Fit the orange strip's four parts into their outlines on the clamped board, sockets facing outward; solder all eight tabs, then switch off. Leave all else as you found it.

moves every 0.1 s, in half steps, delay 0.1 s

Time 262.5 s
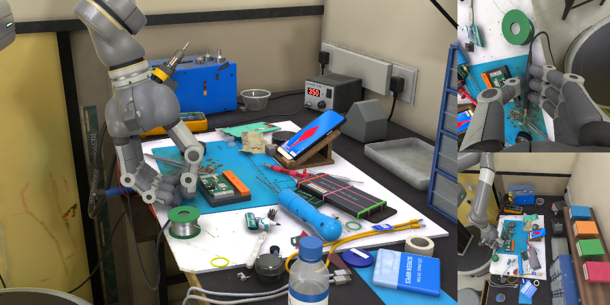C522 R478590437526596491403526501006t500471680i530500672m500501671r470499670e437477528

Ri500500499m500499500r500501500
R500502500i500499498
Ri500500498m500497499
Ri500498497m500495498r500499500
Ri500496497m500493497r500497499
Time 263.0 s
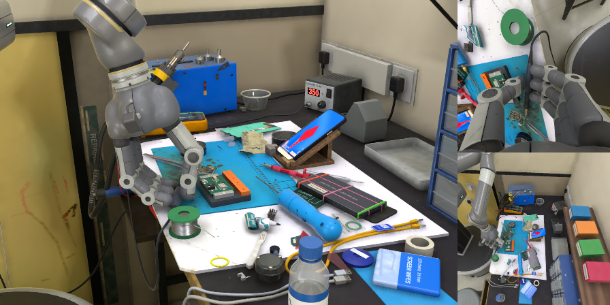C522 R478590437526596491404526501007t500472680i530502671m500502672r470502671e437478528

Ri500494497m500492497r500495499
Ri500493498r500494499
hold
Ri500498500m500498499r500499499
R500502500i500498499m500497498r500499498
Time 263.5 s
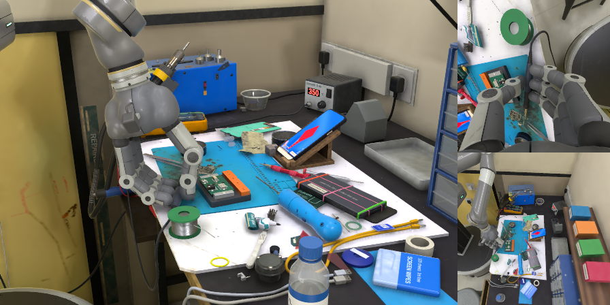C522 R478590437526596491404526501006t500471680i530501671m500501672r470500672e437478528

Rt500500499i500497499m500496497r500500498
Rt500491499i500495498
Rt500492498i500494497m500493495r500497497
Rt500493498i500494497m500493496r500497499
Rt500492498i500497498m500497499r500499500
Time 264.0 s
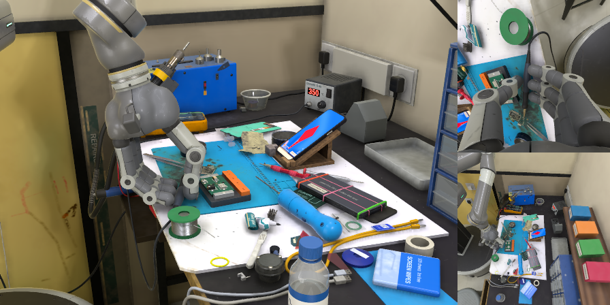C522 R478590437526596491403526501009t500465679i530497669m500497668r470500669e437478528

Rt500487500i500502501m500502502r500500502
Rt500486500i500504502m500504503r500501501
Ri500504502
R500500500500500498500
Rt500490500
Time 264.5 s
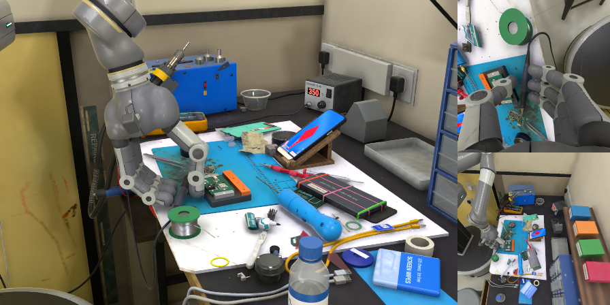C522 R477590437526596491403526501022t500454678i530499670m500499670r470500670e437478528

Rt500487500
Rt500485500
Rt500485500m500501500
Rt500489500
hold
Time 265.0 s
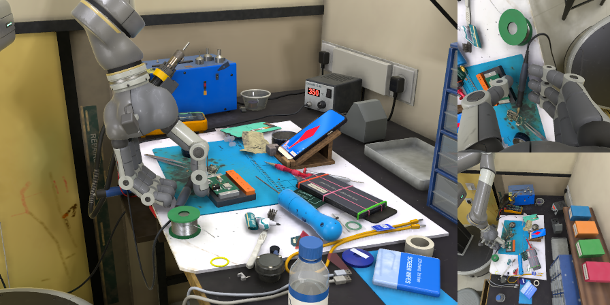C522 R477591437526596491404526501031t500445678i530499670m500499670r470500670e437478528

R500498502
R498496502
R496496501
R496492501500498500500
R498484500t500498500
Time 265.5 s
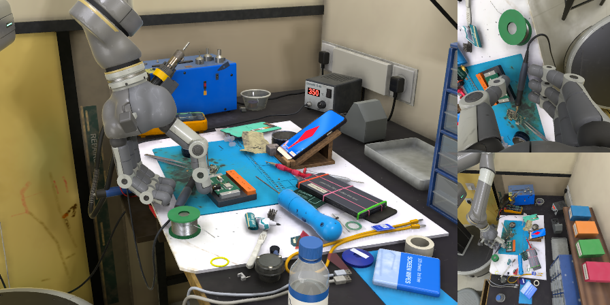C522 R477590437526596491404527501038t500439678i530499670m500500670r470500670e437478528

R502472500503500505500e500478498
R504460501505502513500
R506456499508504521500
R506458499510506529500
R505466497510504529500
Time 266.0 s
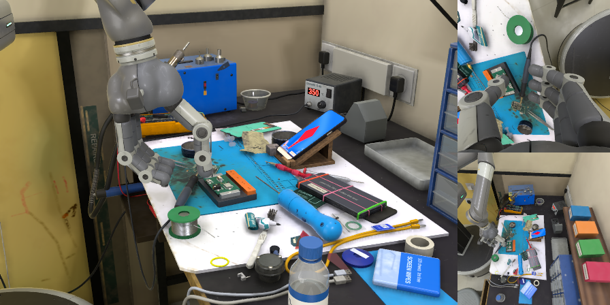C522 R477580437515599495401515503039t500438678i530499670m500500670r470500670e438469525

R505474497507502523500
R504484497505502513500
R502492500
R500498500500500502500
hold
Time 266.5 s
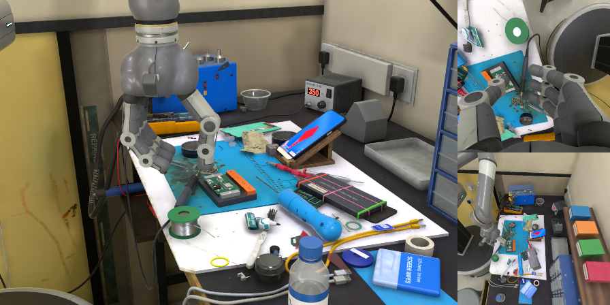C522 R477575437500600500400500506039t500438678i530499670m500500670r470500670e444463519

hold
hold
Re501488494
Re503464483
Re505448473
Re505446466
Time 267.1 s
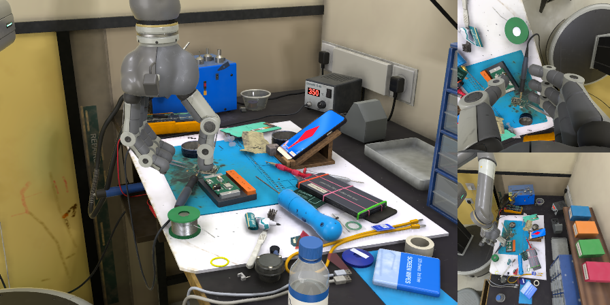C522 R477575437500600500400500505039t500438678i530499670m500500670r470500670e444459517

Re503446465
Re503448463
Re503450463
Re502452461
Re502454459
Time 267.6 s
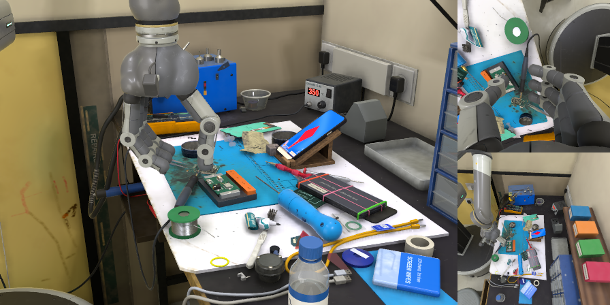C522 R477575437500600500400500505039t500438678i530499670m500500670r470500670e445444507

Re501458457
hold
Re500490490
hold
hold
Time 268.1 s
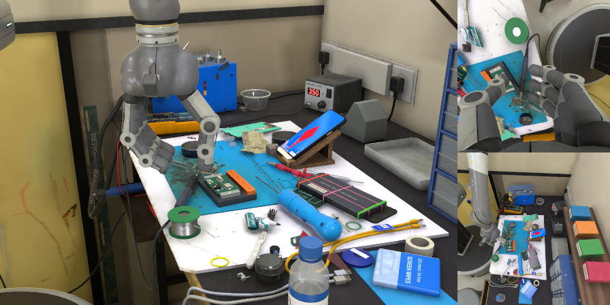C522 R477575437500600500400500505039t500438678i530499670m500500670r470500670e446436498

hold
hold
R506492511500492498500t500523498i500531508m500530508r500531508
R511482524499482496500
R519466541496468493500m500526506r500526506
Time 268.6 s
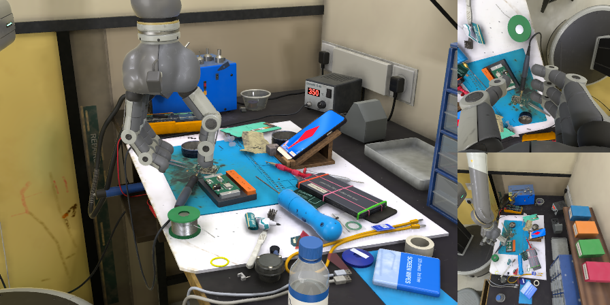C522 R478574438501600500400501501043t500446678i530512675m500512675r470513675e445435499

R528456556494454489500i500518502m500518502r500518502
R533452569494446489500t500503499i500511500r500511500
R536456574496444489500m500508500
R540466575495444487500e439480519
R540476577495444487500r500501500
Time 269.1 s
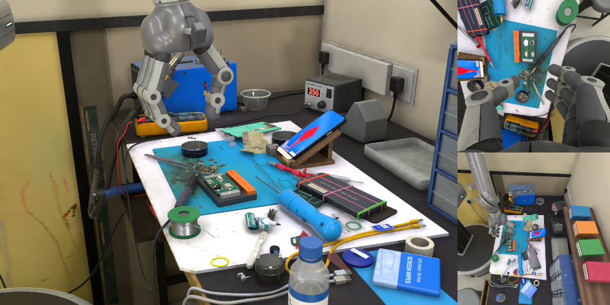C522 R487562456512599498411510455054t500460676i530537678m500537678r470537678e427427505

R543484581493444487500
R546490584495442487500
R544496585495442487500
R546496583495442487500
R546496583495444487500e496508511
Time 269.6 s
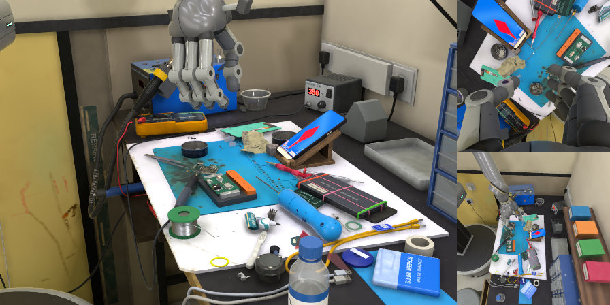C522 R500559479524597502450514414055t500460676i530538678m500538678r470538678e418425508

R546496583495444487500
R544496585496442489500
R546494583496442489500
R547494580495444487500
R546496583497444486500
